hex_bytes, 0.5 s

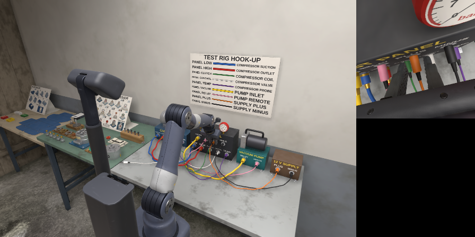R 204 704 1191, 25 88 40, 85 0 -53, 29. Base. Camera 1643, -1 41 91, 100 3 0

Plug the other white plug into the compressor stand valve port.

7B871340394181C5D0BB7800800800
